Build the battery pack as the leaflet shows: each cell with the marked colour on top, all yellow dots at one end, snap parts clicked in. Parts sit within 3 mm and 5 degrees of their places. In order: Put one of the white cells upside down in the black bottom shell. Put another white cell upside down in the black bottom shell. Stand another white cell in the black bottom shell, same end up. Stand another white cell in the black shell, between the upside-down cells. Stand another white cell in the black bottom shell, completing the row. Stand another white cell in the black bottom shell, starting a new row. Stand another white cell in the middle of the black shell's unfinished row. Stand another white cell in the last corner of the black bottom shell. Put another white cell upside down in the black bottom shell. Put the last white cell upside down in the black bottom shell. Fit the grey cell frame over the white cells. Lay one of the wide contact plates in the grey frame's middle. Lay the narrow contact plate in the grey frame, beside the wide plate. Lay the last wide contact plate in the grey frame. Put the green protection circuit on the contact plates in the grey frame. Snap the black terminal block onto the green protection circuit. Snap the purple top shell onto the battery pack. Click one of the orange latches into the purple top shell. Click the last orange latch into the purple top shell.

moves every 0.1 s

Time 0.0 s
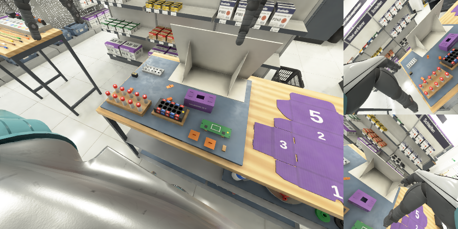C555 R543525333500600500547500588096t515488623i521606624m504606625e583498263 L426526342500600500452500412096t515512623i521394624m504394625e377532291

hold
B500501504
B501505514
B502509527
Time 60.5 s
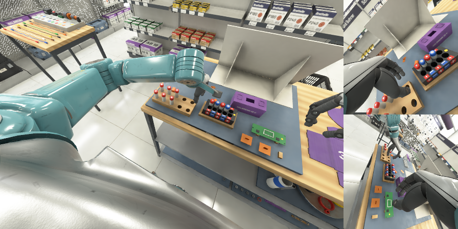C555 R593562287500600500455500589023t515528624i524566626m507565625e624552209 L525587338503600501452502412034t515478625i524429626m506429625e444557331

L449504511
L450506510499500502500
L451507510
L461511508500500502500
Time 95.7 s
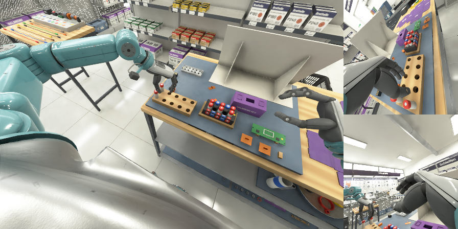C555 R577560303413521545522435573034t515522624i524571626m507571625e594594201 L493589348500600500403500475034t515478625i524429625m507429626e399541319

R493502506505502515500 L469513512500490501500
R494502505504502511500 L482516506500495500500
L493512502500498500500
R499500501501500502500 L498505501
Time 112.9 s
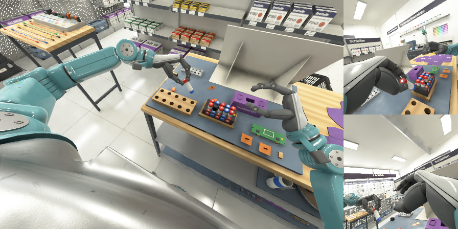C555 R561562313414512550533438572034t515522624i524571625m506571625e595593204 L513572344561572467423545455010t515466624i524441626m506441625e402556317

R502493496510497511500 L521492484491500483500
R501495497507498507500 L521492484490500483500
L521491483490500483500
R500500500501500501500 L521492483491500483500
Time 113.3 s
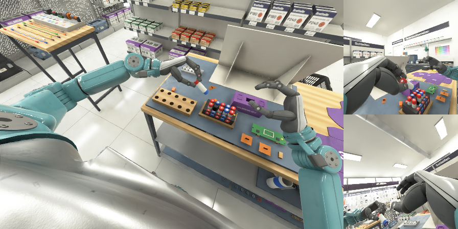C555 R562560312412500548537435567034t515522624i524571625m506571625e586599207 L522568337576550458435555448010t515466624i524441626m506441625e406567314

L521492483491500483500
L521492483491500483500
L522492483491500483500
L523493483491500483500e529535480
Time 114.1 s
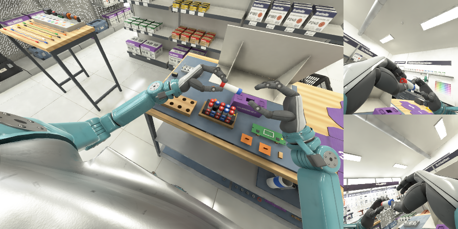C555 R562560312412500548537436567034t515522624i524571625m506571625e585599207 L539560324588502452462564434010t515466624i524441626m506441625e428594298

L505498496t502487496i499508497
L501500499499500499500
hold
hold
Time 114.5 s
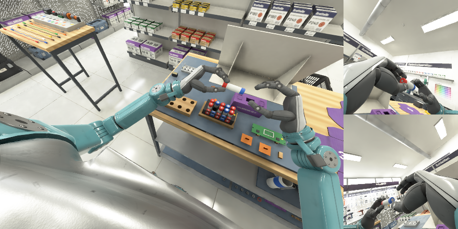C555 R562560312412500548537435567034t515522624i524571625m506571625e585599207 L540560324588500452463564433010t515466624i524441625m506441625e431596296

hold
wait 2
R492502505500500502500
R484503509501500504500
R481502511
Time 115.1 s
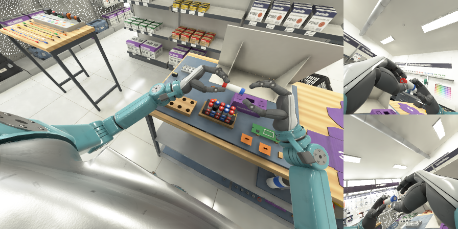C555 R558560314412496548539436566034t515522624i524571625m506571625e582600208 L540560324588500452463564433010t515466624i524441625m506441625e431596296

R483501510501500501500
R489500506
hold
hold
hold
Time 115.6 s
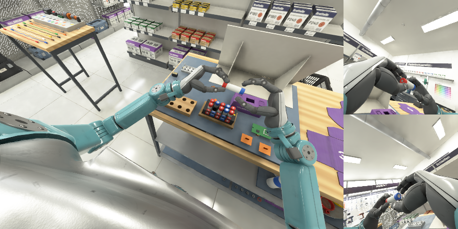C555 R554560316412496548539436566034t515522624i524571625m506571625e579601211 L540560324588500452463564433010t515466624i524441625m506441625e431596296

Rt500506500i500495500m500495500
hold
Ri500495500m500495500
Rt500505500i500495500m500495500
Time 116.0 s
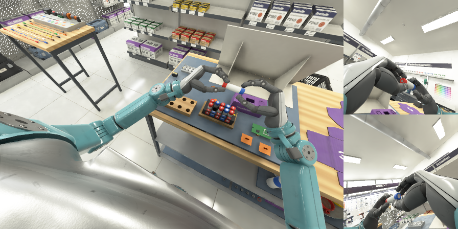C555 R554560316412496548539436566023t515528624i524566626m506566625e579601211 L540560324588500452463564433010t515466624i524441625m506441625e431596296

Rt500504500i500495500m500495500
Rt500504500i500494500m500495500
Rt500504500i500494500m500495500
Rt500504500i500494500m500495500
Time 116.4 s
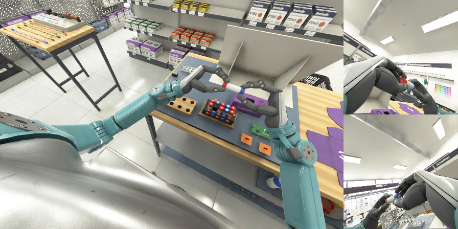C555 R554560316412496548539436566014t515532625i524560626m506561626e579601211 L540560324588500452463564433010t515466624i524441625m506441625e431596296

Rt500499500i500494500m500497500
Rt500505499i499498499m500498499
Rt501511497i499497498m500497498
Rt501514496i499497498m500496498
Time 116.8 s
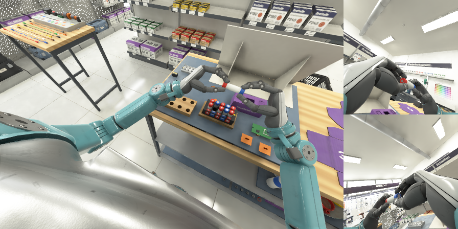C555 R554560316412496548539436566012t515532625i524558626m506559626e579601211 L540560324588500452463564433010t515466624i524441625m506441625e431596296

Rt501510497m500496498
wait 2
Ri499495498 Lt501493498i499504498m500503499
Lt501500500i500501500m500501500
Rt501510497 Lt500501500i500499500m500499500
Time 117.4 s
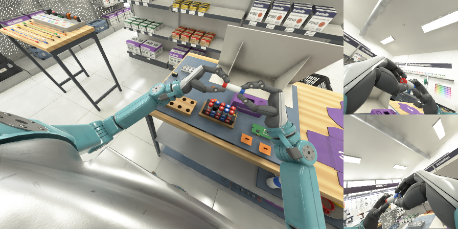C555 R554560316412496548539436566011t515533624i524558625m506559625e579601211 L540560324588500452463564433011t515467624i524441625m506441625e431596296

Rm500495498 L498500501t500501500i500498500m500498500
L490500505501500501500t500502500i500498500m500497500
L481500510502500502500t500502500i500497500m500497500
R501501501498501497500t501511497 L476499511505501507500t500508500i500492500m500492500
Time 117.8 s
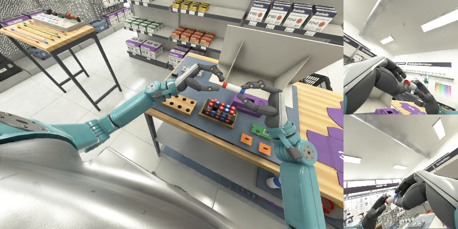C555 R554560316412496548539436566011t515533624i524558625m507559625e579601211 L536560326588502452462565434016t515469625i524438626m506438625e427595297

R501501501495501494500 L476498510508502512500t500507500
R499502502491502491500m499494497e539481493 L479497508510503514500
R498502504489503489500i499494498 L483498506510503514500i499498500
R498502503491503489500t501512496 L487499504509502512500
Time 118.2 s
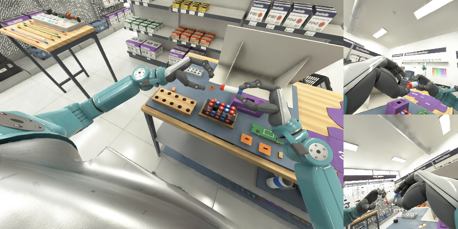C555 R554562318415515550533440573010t515533624i524558625m506559625e593594209 L526560329583527451447564445030t514476625i524431626m506431625e415583306

R498501503493503491500 L490499504507501510500t501500500e483473515
R496502504493502492500 L492499503506501508500e486476512
R497501502494501493500e544448508 L492498503506501508500e489479510
R498500500495501493500e519477504 L493499502505501508500e491482508
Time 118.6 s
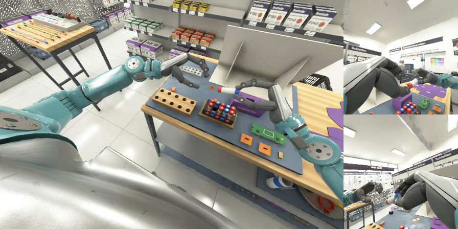C555 R553563319418527551529443577010t515534624i524558625m506559625e611577211 L523560331579539453439562450030t515476625i523431626m506431625e409573311

R499501501494502493500 L493499502505501507500e491483507
R500503504493503493500 L492499502505502507500
R501503505493503493500 L492499502505502507500
R498502504492503491500 L491499503507501510500
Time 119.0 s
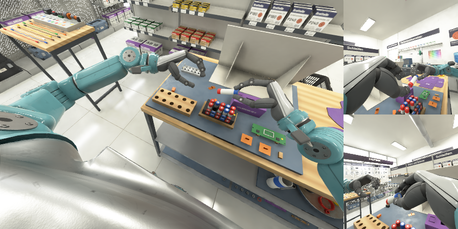C555 R552565320424541550525448582010t515534624i524558625m506559625e608581212 L519560332572552455431558457030t515476625i523431626m506431625e405566314

R496503505489504488500 L487499504510502513500
R495503506488504486500 L485498505511502515500
R495503506488504486500 L485498505511502515500
R496503506488504486500 L485499504511502515500
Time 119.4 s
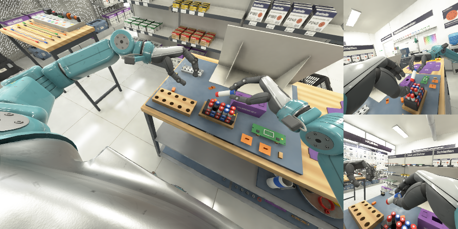C555 R551567322437563545521458588010t515534624i524558625m506559625e605582220 L513560334558573463419548468030t515476625i523431626m506431625e402555317

R495503506487504486500 L485499503511503515500
R494503507487504485500 L485499504511503516500
R494504507487504485500 L486499504511502516500
R495504507488504485500 L486499504511502515500
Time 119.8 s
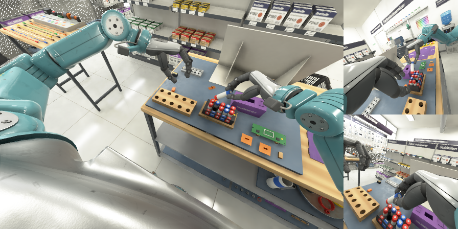C555 R549569325454582535519471594010t515534624i524558625m506559625e605576233 L506561336538589474408533477030t515476625i523431626m506431625e401548319

R495504506488504486500 L486499504511502515500
R495504507487504486500 L485500504510503515500
R494504507487503486500 L486500503510503516500
R494505507488503485500 L486500503511502515500
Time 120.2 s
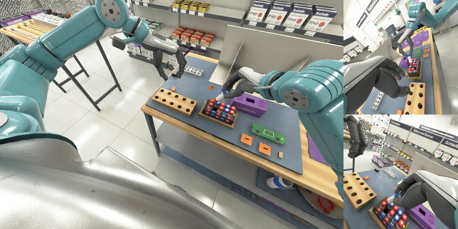C555 R548571327474594520519484597010t515534624i524558625m506559625e601569246 L499561338517598488402515484030t515476625i523431626m506431625e403544321

R495505507488504485500 L487500503511502515500e506488506
R494505507488504486500 L488500503509502513500
R494505507488504487500e485474527 L491500502507502510500
R495507506490503489500e489475521 L495500501
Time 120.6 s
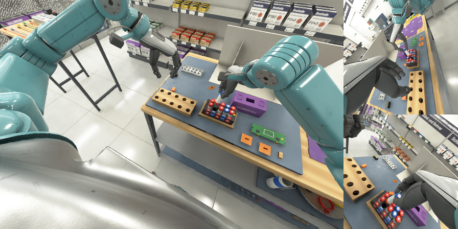C555 R546574329494600505522497597010t515534624i524558625m506559625e595559258 L494562339500600500401500488030t515476625i523431626m506431625e405540323

R497507505493502491500e493481514 L498500501501500502500
R498506502496501495500e495490507 L500500500
hold
R500500500
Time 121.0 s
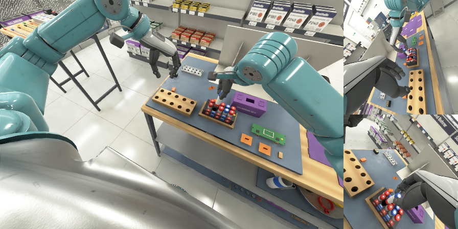C555 R546576330500600499524501597010t515534624i524558625m506559625e592554262 L494562340500600500401500487030t515476625i523431626m506431625e405540323

hold
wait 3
R500501500
R499504501e503496500
R499509501e505494499
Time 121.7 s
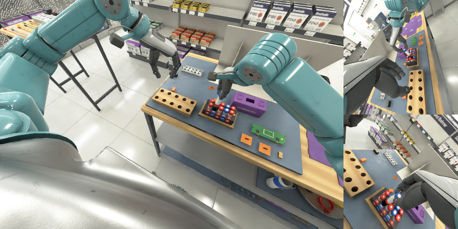C555 R546577330500600499524501597010t515534624i524558625m506559625e593554262 L494562340500600500401500487030t515476625i523431626m506431625e405540323

R500513500e505498497
R501514500
R500513500
R500509500
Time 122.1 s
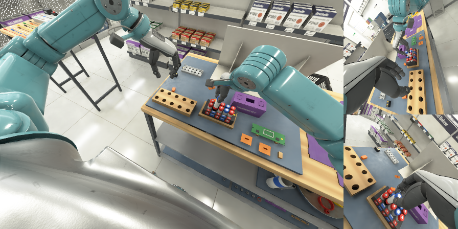C555 R546582330500600499524501597010t515534624i524558625m506559625e594555261 L494562340500600500401500487030t515476625i523431626m506431625e405540323

R500505500
R500503500
R500503500
R500503500
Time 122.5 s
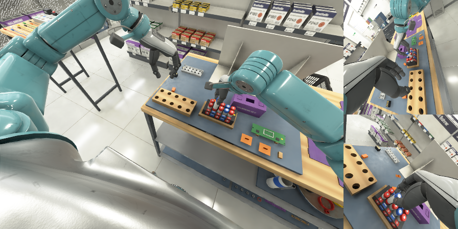C555 R546584330500600499524501597010t515534624i524558625m506559625e594556260 L494562340500600500401500487030t515476625i523431626m506431625e405540323

R500503500
R500502500
hold
hold
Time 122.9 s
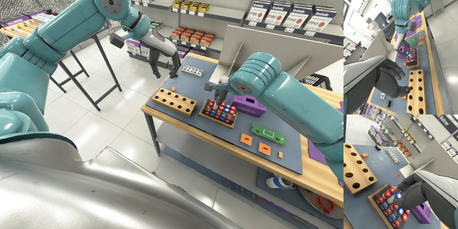C555 R546585330500600499524501597010t515534624i524558625m506559625e594556260 L494562340500600500401500487030t515476625i523431626m506431625e405540323

R500505499501500500500
R501510499501500501500
R501513499501500501500
R500512499
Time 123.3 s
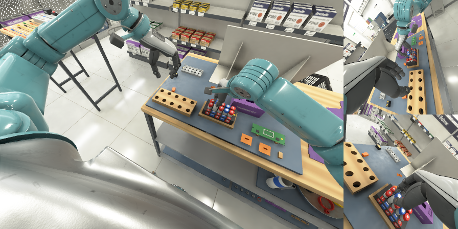C555 R546588330499600500524500597010t515534624i524558625m506559625e595558259 L494562340500600500401500487030t515476625i523431626m506431625e405540323

R500507500
R500502500
hold
hold
Rt500506498i499497499m500497499 Lt500505500i500495500m500495500
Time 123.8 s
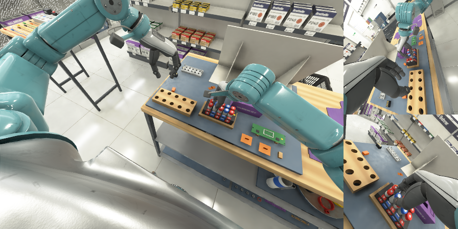C555 R546590330499600501524499597010t515534624i524558625m506559625e595559258 L494562340500600500401500487030t515476625i523431626m506431625e405540323

Rt501500500i500499500m500499500 Lt500511500i500489500m500489500
Rt500499500i500501500m500501500 Lt500515500i500485500m500485500
R501498500t500499500i500502500m500502500 Lt500518500i500483500m500483500
R504491496500498500500t500499500i500503500m500503500 Lt500517500i500484500m500484500
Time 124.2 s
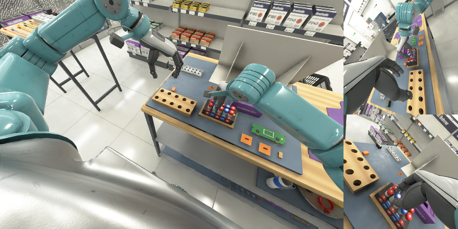C555 R546590330499600501524499597014t515531624i524559625m506561625e595559258 L494562340500600500401500487060t515490625i524415626m506415626e405540323

R511483490500495500500t500498500i500503500m500503500
R522479480500490500500t500497500i500504500m500503500
R532479471500486500500i500504500
R538479465500484500500m500502500
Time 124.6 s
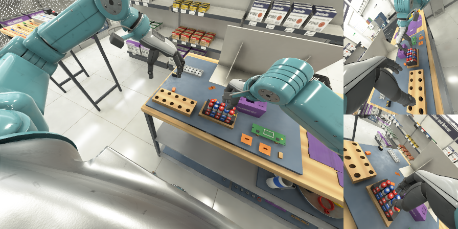C555 R554582322499600501511499599020t515529624i524564625m506564625e605556251 L494562340500600500401500487082t515502625i524405626m506405626e405540323

R540479464499484500500e539485455
R540479464499483500500
R539479464499483500500i499500500
R539480464499483500500
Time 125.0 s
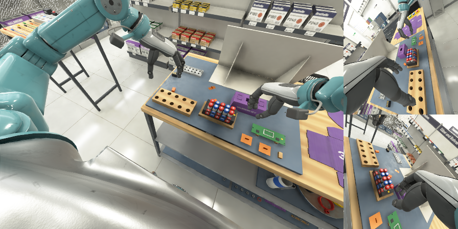C555 R571574307499600501487499599022t515528624i524565625m506565625e619551231 L494562340500600500401500487082t515502625i524405626m506405626e405540323

R539479464499483500500
R539480465499483500500
R537481466499484500500
R531483472500487500500
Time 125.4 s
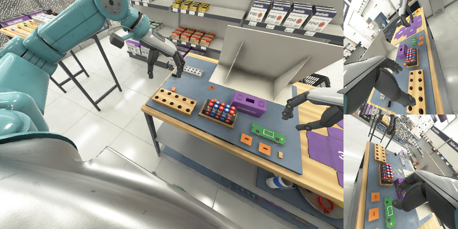C555 R585566294500600500466499594022t515528624i523565625m506565625e626545211 L494562340500600500401500487082t515502625i524405626m506405626e405540323

R524487479500490499500
R513494489499494499500
R505498497499498500500
R500500500
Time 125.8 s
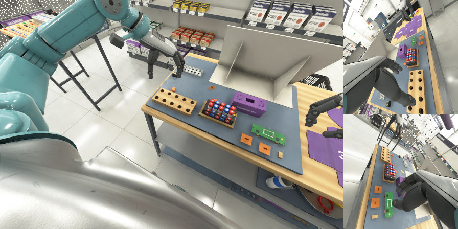C555 R593562287500600500455500589022t515528624i523565625m506565625e626542204 L494562340500600500401500487082t515502625i524405626m506405626e405540323

hold
hold
B500497496
B501489482
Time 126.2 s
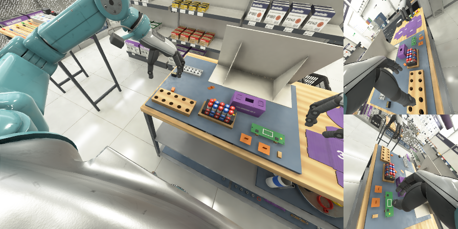C555 R593562287500600500455500589022t515528624i523565625m506565625e627542205 L494562340500600500401500487082t515502625i524405626m506405626e405540323

B502478464
B503468449
B503463441
B503463440
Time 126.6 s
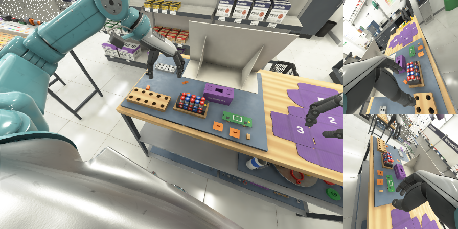C555 R593562287500600500455500589022t515528624i523565625m506565625e624542208 L494562340500600500401500488082t515502625i524405626m506405626e400540322

B502467446
B502474458
B501485476
hold
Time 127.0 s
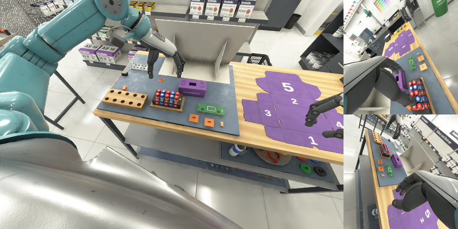C555 R593562287499600500455499589022t515528624i523565625m506565625e625542205 L494562340499600500401499487082t515502625i524405626m506405626e404540323

hold
hold
hold
hold
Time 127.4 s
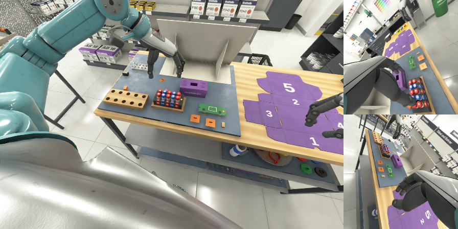C555 R593562287500600500455500589022t515528624i523565625m506565625e626542204 L494562340500600500401500487082t515502625i524405626m506405626e405540323

hold
hold
L495504509500496500500
L491508520500491500500
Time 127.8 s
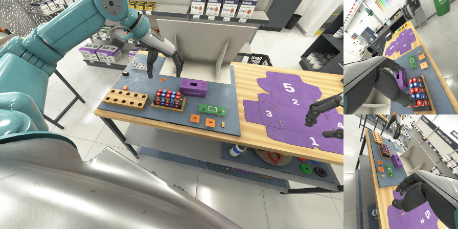C555 R593562287500600500455500589022t515528624i523565625m506565625e626542204 L493562341500600500401500486082t515502625i524405626m506405626e405540323

L485513531500487500500
L481517538500484500500
L479519542500482500500
L478519543500481500500
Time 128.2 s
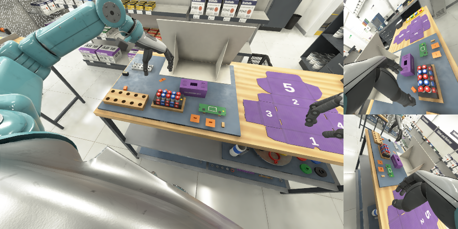C555 R593562287500600500455500589022t515528624i523565625m506565625e626542204 L486569356500600499407500465082t515502625i524405626m506405626e401541320

L478519544501480500500
L478519544501480500500
L478519544501481500500
L478519544501481500500
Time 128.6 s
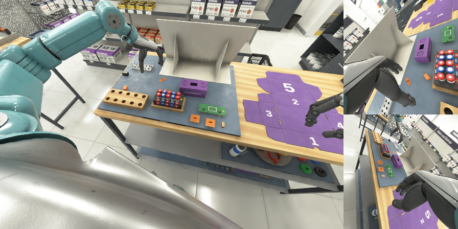C555 R593562287500600500455500589022t515528624i523565625m506565625e626542204 L476578377500600499422500437082t515502625i524405626m506405626e400543319

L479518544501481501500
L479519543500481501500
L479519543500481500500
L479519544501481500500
